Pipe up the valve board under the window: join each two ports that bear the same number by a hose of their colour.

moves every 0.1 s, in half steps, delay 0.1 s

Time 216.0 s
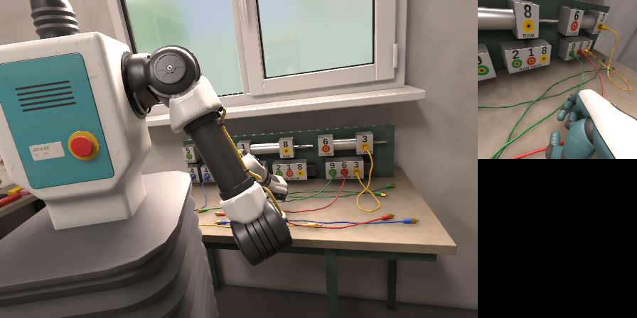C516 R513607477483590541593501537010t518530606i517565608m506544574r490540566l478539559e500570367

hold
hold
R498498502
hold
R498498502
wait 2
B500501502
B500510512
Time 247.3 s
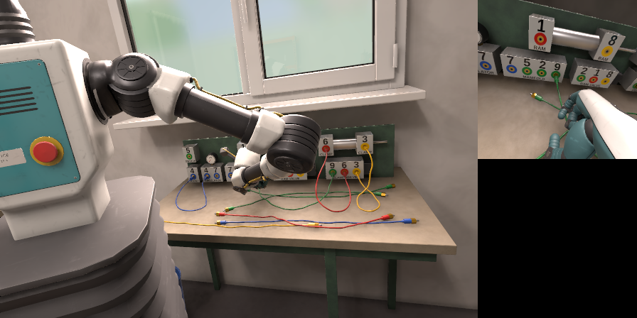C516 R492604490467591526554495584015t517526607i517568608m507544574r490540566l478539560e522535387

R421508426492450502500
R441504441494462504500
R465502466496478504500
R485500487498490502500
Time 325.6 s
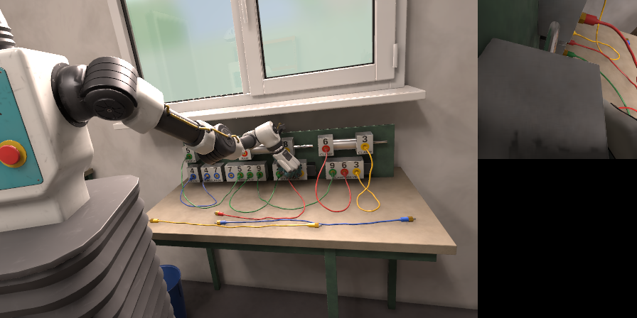C516 R536606521488591540580533450000t510539604i518560608m507545563r490543556l478542551e475543449

R499486528
R499488522508490498500
R499490516510482498500
R500492510512476497500
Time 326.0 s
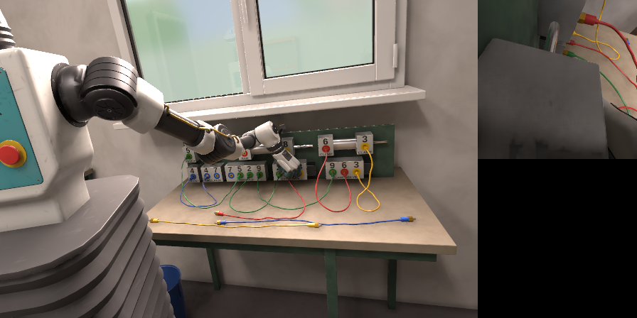C516 R536606521488591540581533451000t510539604i518560608m507545563r490543556l478542551e475544448

R500494504512476497500
R500494500512476499500
R500496496510478498500
R500496498506484498500
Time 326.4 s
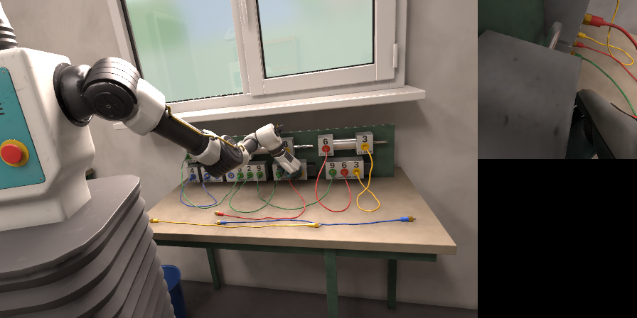C516 R536606520484588544587534463000t513539605i518559608m507545563r490543556l478542551e480551437

hold
hold
R498494496500498502500
R498496492498500502500
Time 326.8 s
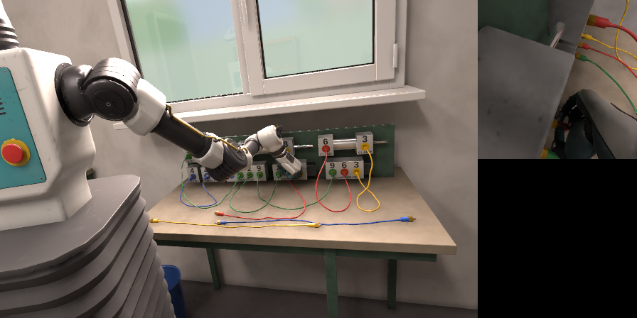C516 R536606520481587545590534472000t514538605i518559608m507545563r490543556l478542551e481552434

hold
hold
Rt505520486i505477485
Rt502507496i502491496
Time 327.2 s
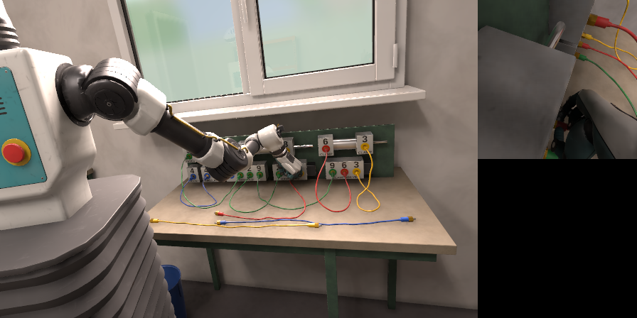C516 R536606520480587545589535471000t514538605i518559608m507545563r490543556l478542551e482552434

R498496492t500499500i500501500
Rt500497500i499503500
Rt500496501i499505500
Rt500490501i498509499m500499505r500498503l500498504
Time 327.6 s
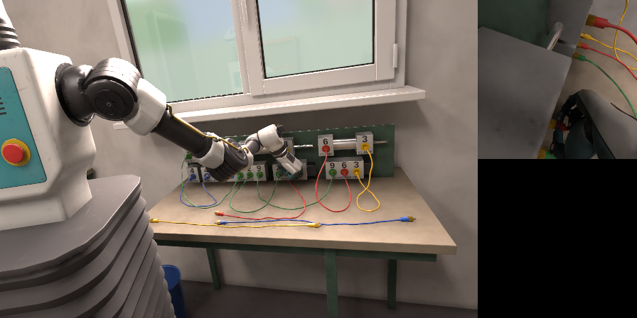C516 R536606519480587545589535471003t515535606i518561608m507545563r490543556l478542551e482552433

Rt502489501i499507499m500499506r500497504l500499503
Rt502494500i500503500m500500506r500498507l501498505
R500494498t502499499m499500506l501499503
R500486494i500499500m499499505r500499503
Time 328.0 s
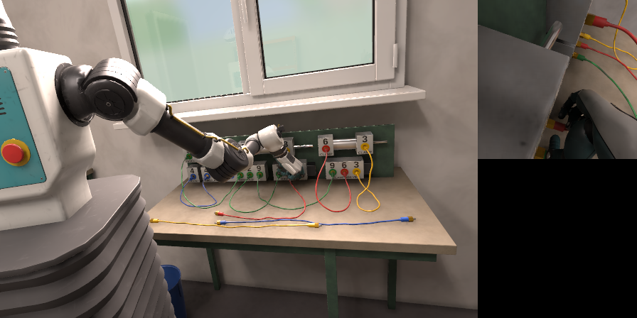C516 R536607519480587545589535471016t516525607i517568608m507544569r490540562l479540555e482552433

R502476490502500500500t501501500m500499504r500500502l500500502
R503468478r500500502
R504462464500500500500r500500502l500500502
R492468444492494498500l500500502
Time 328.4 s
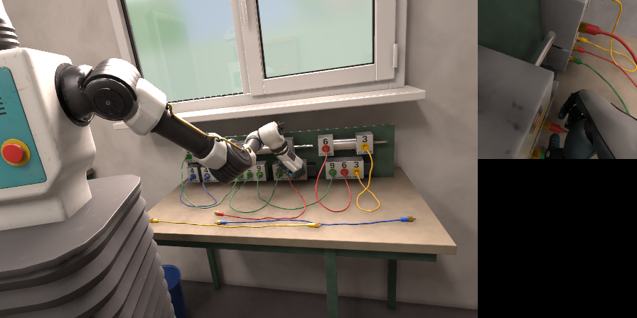C516 R537603516480587545589535471014t517526606i517568608m506543574r490540565l478539558e485552430

R477478427486486493500r500500501
R447490422485472487500
R417496424485458483500
R393506437491448482500
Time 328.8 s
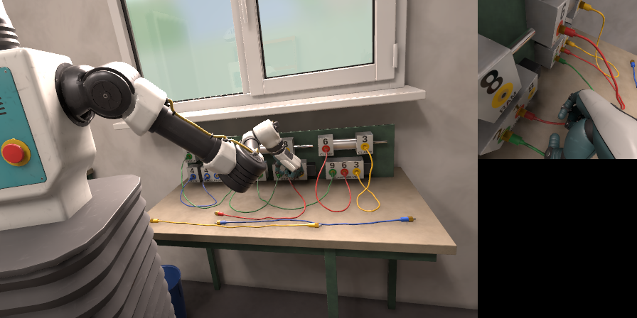C516 R531600503481592535594527480014t518526606i517568608m506543574r490540566l478539559e492553414

R382512449499442484500
R380520457505442488500
R382522457506444492500
R382524453508448494500
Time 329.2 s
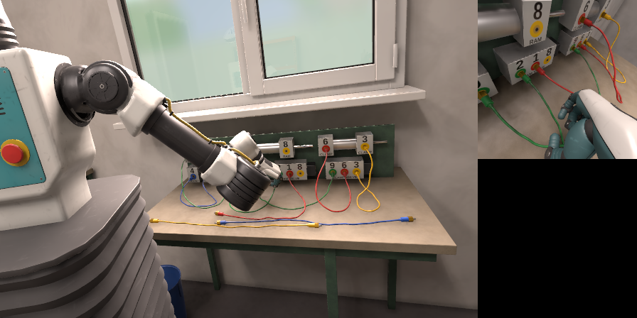C516 R508603492480594527597516516014t518526606i517568608m506543574r490540566l478539559e493555395

R384520449512450497500
R384516443514452499500
R387510439514452499500
R393504431516456497500
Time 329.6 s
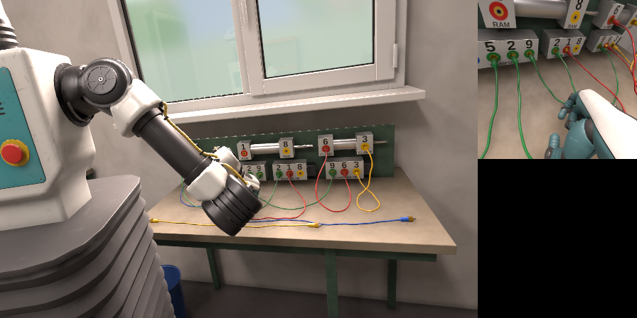C516 R486607482473593526587511549014t518526606i517568608m506543574r490540566l478539559e487559378

R399498428516458495500
R419492434514466495500
R442488451512476497500
R467490475506488498500
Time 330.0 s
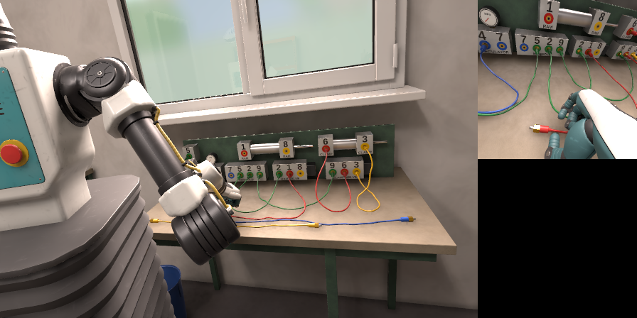C516 R468606469470591528572502570014t518526606i517568608m506543574r490540566l478539559e476560359

R486496491
hold
R500500502500500500500
R498498502
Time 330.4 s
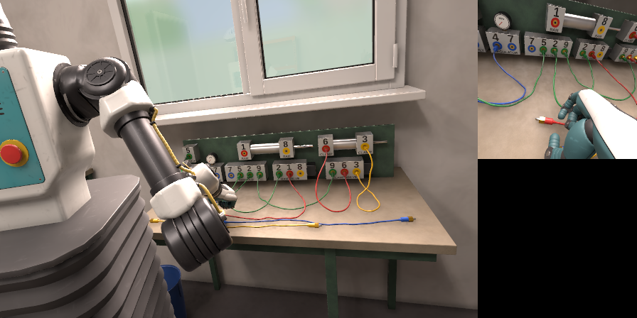C516 R465606467469591529569501572014t518526606i517568608m506543574r490540566l478539559e473559355

hold
R498502506
R497510514500498500500
R497518524
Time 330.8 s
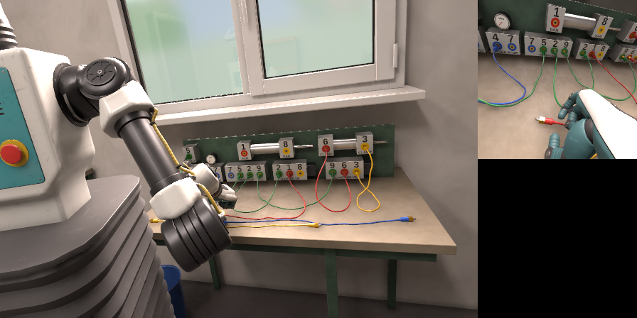C516 R465606467469591529569500572014t518526606i517568608m506543574r490540566l478539559e472559355

R499526530500496500500
R499528532
R499530530500496498500
R497528522
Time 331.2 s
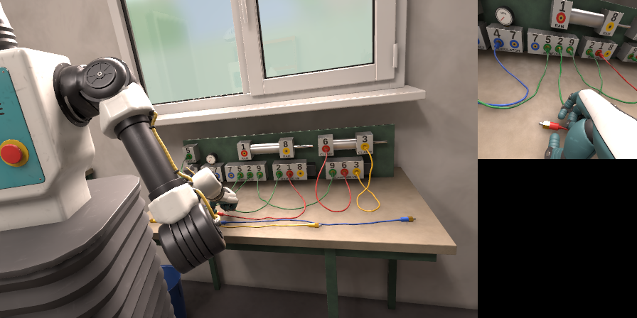C516 R466611472469591528567500574014t518526606i517568608m506543574r490540566l478539559e469563359

R497526512
R498520504
R498514500
R498506500
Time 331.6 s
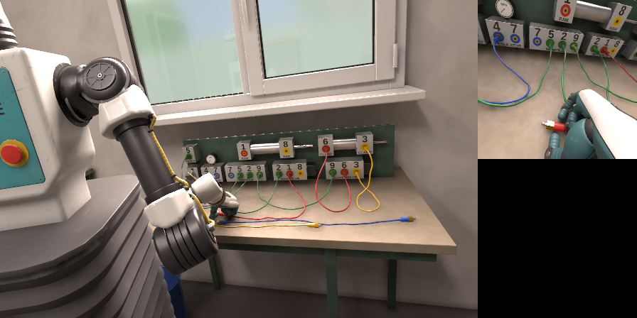C516 R465617474469591528567500574014t518526606i517568608m506543574r490540566l478539559e465566362

R500502502
hold
hold
R498498500
Rt499499500
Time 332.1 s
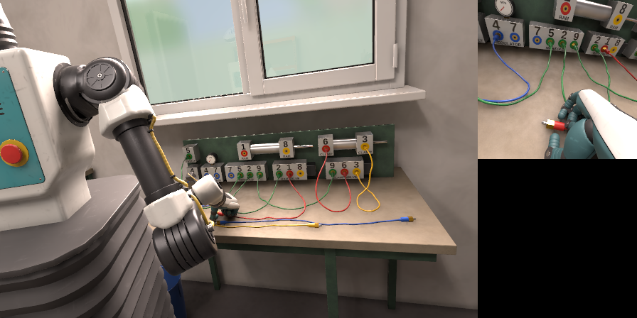C516 R466617475469591528567500574014t518526606i517568608m506543574r490540566l478539559e465567362

hold
R498498502
hold
hold
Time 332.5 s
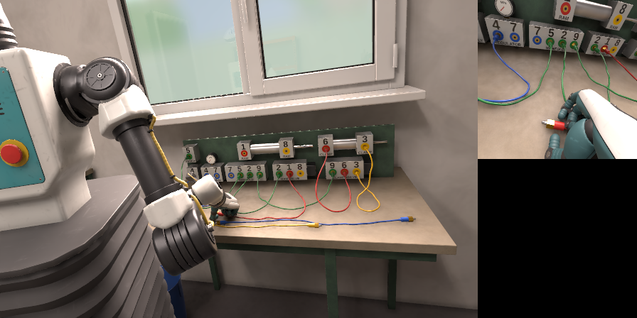C516 R465617475469591528567500574015t517525606i517568608m506543574r490540566l478539559e465567362

R498500502t501505500i501495500
hold
Ri500495500
Ri500495500
Rt500502500i501495500
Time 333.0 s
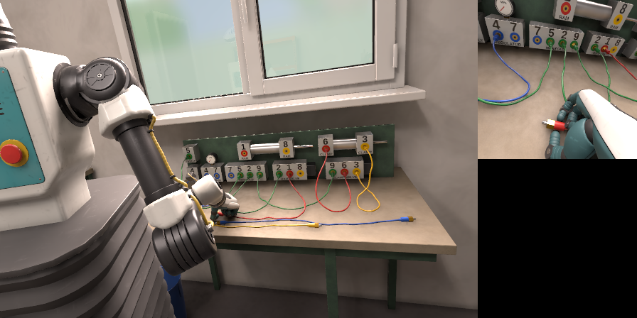C516 R465617475469591528567500574008t518530606i518563608m506543574r490540566l478539559e464567362

Rt500502500i501495500
Rt499503500i500495500
Ri499500500
Rt500508497i501492496m500500499r500500499l501500499
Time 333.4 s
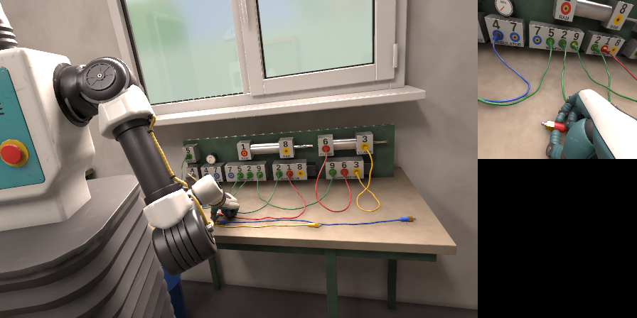C516 R465617475469591528567500574004t518532606i519558608m507543574r490540566l478539559e464567362

Rt502517491i504484490m500500497r500500497l501500497
Rt502519489i504481488
Rt502516492i503486492m500500497r500500497l501500497
Rt501511495i502490495m500500497r500500497
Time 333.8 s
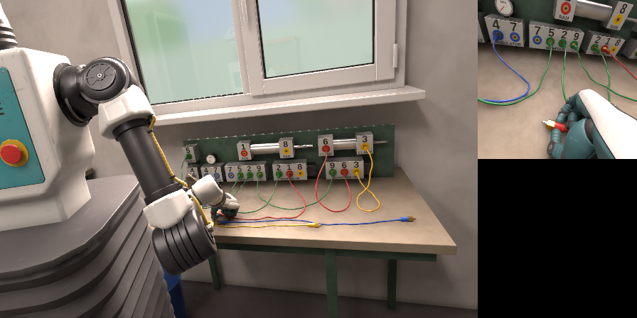C516 R465618475469591528567500574001t518534606i519556607m507543572r490540564l479539557e464567362

Rt501512494i502489494m500500497r500500497l500500498
Rt501514492i502487492m500500497r500500497l500500498
Rt502517490i502484490m500500497r500500497l500500498
Rt502519489i501483489m500500497l500501498
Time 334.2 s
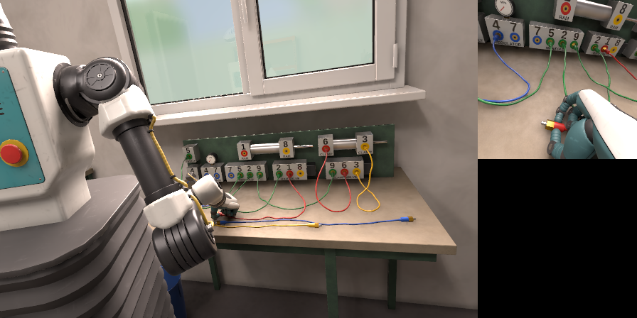C516 R465617475469591528567500574001t518534607i521556608m507543568r490540561l479539555e464567362

Rt503521487i502481487m500500497r500501498l500501498
Rt503523486i504480486
Rt503523485m500501498l500501499
R500492504498502500500t504527480i506476481r499501499
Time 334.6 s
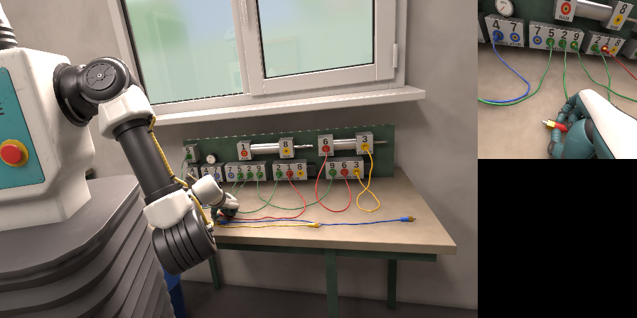C516 R465617475469591528567500574001t518534606i519556607m507543565r490540558l479540552e464567362

R500482508496506498500t504528479i506475480m500501499l500501499
R501466512494512496500t504527481i506476481m500501499r500501499
R503450516492520492500t503523485i505478485m500501498r500501498l500501499
R513430523490530490500t502519489i504482489m500501498l500501498
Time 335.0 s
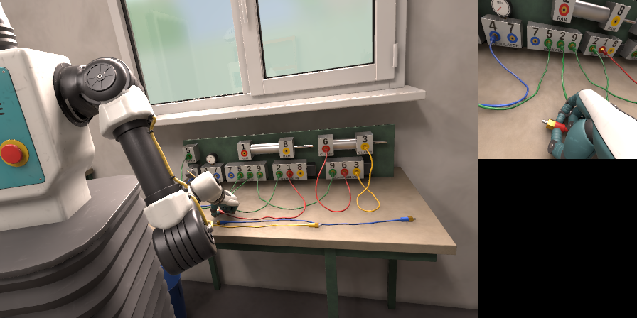C516 R466615476471592527570501572000t518535606i519556607m507545563r490541557l478542551e464568364

R522414535492542490500t502516491i503484491r500501499l500501499
R534408550494550490500t503519488i504482488r500502500
R541410564498558490500t503521486i504479486m500500501l500500501
R545422576503562488500t504524483i505477483
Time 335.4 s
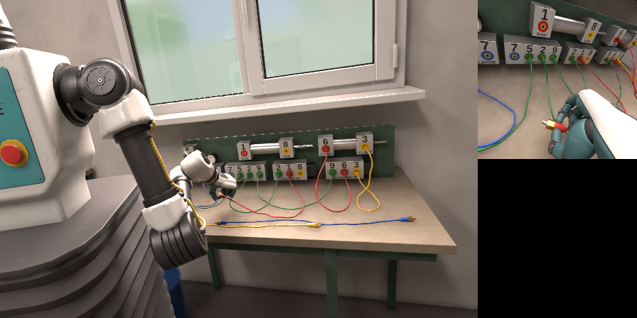C516 R471600482484595529585499552001t517534607i519556608m507546561r490543555l478543550e457574376

R548432584507564484500t504526481i506476481l501499501
R544448590507564476500t504529478i506474478
R540460596505564470500
R532474593504556464500
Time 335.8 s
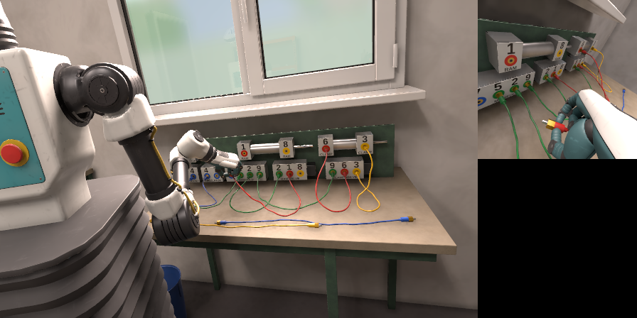C516 R480588495503594533598491518001t518535607i519556608m507546562r490544555l478542551e448577404

R526482585500544460500t505528479
R523486575496534458500
R517486565496524460500t504524483i506476482
R512488551495514466500t503521487i505479486m500500499r499501498l500501499
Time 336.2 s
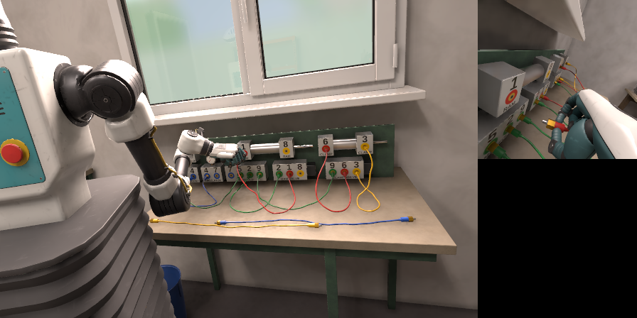C516 R488583514540588526591464481001t517535606i519556608m507546562r490544556l478542551e440570429

R505492528497506480500t502517490i503483489m500500498
Rt502514492i503486491m500500499r500500499
Rm500500501
hold
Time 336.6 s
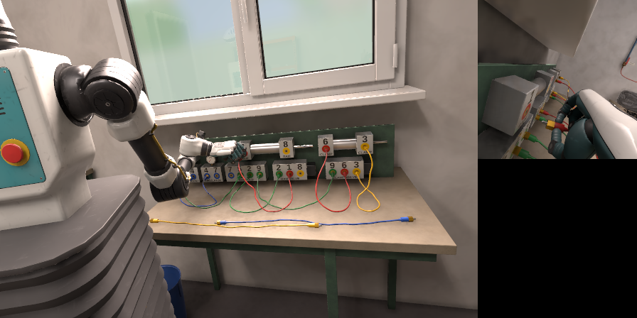C516 R491582521555581521583450476001t517534607i519556608m507546560r490544554l478543550e438566438

hold
Rr500500501l500499501
hold
R498496496
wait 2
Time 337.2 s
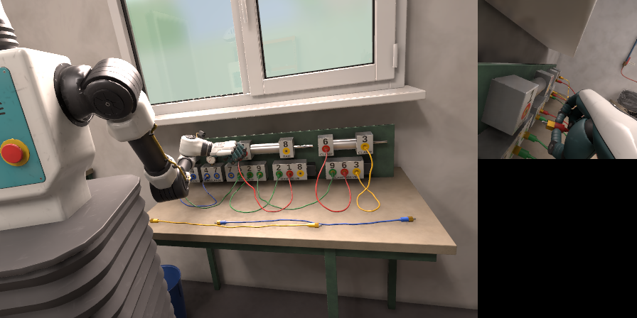C516 R491582521555581521583450476002t517534607i519556608m507546562r490544555l478542550e438566438

hold
R502494510502506498500
R505492522504512498500
R507490532504516498500
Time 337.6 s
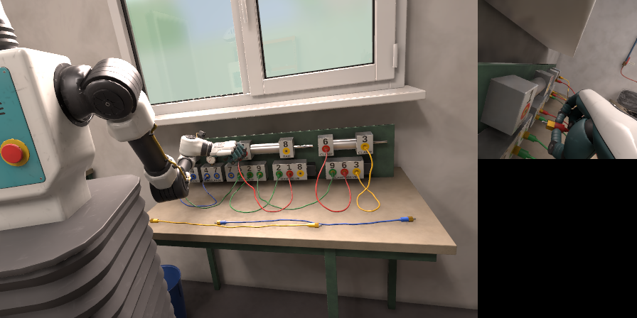C516 R491582521555581521583450475002t517534607i519556608m507546562r490544555l478542550e438565438

R507492530504516500500
R505492522502510500500
R503494516
R501496512
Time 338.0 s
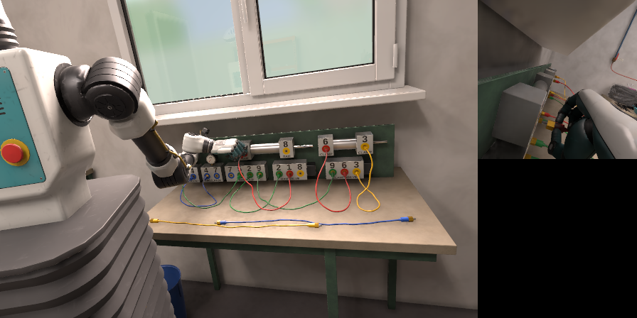C516 R493581527558580517580450466002t517534607i519556608m507546562r490544555l478542550e438558448

R502496510
R502494506
R500496504t503518489i503483489m500499501
Rt504521487i504481487
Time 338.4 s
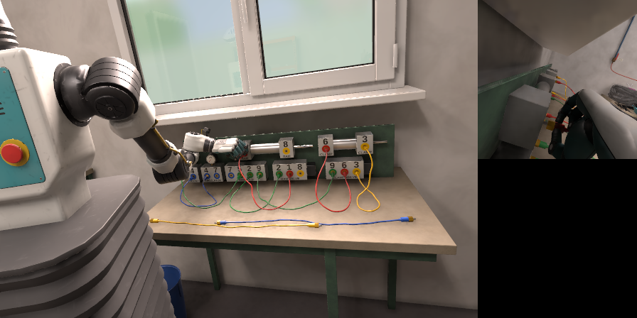C516 R493581529558580517580450466002t516534607i519556608m507546562r490544555l478542550e438556450

Rt505523485i505479484
Rt505525483i505477482
R498494504502504500500t506529479i507474478
R498494510506508498500
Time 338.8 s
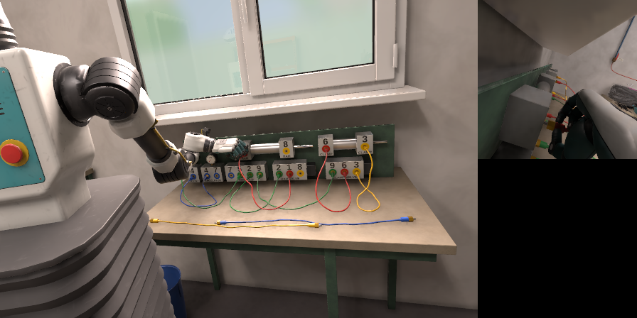C516 R493581529557580517580450466001t516535606i519556608m507545563r490544555l478542550e438556450

R499492516508512498500
R499492518508514496500t506528479
R501490518508514498500
R501492518508512498500
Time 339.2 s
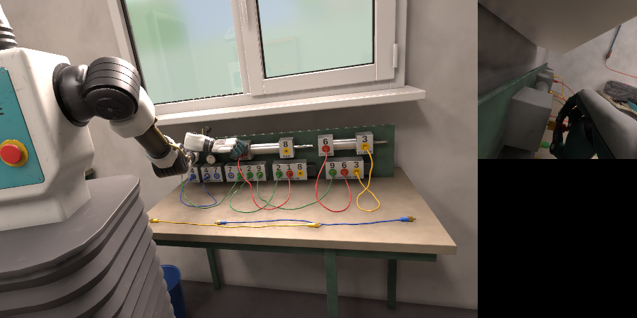C516 R493581530560579516576451458000t514536606i518556608m507545563r490544555l478542550e438552455

R501492520508510498500
R501492520506508498500
R501490520506506498500
R501490522504504500500
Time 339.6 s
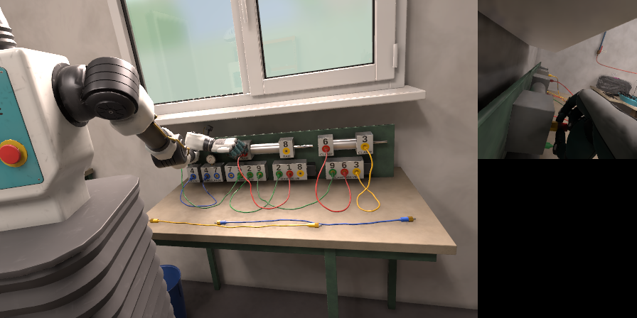C516 R493581531562577514572451451000t511537605i518557608m507545563r490544555l478542550e437546460

R501490522504504500500
R503490524
Rt512526481i507471477
hold
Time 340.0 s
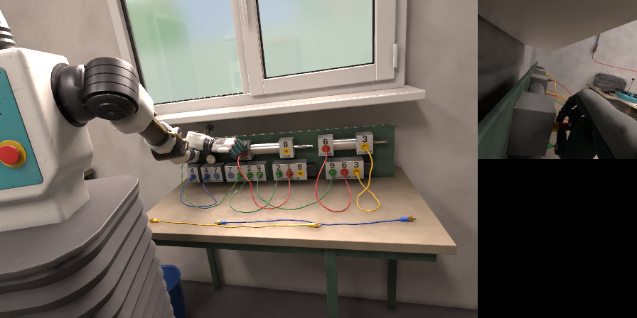C516 R494580532563577513570452446000t509538604i518558608m507545563r490544555l478542550e437541463

hold
hold
hold
R501492522
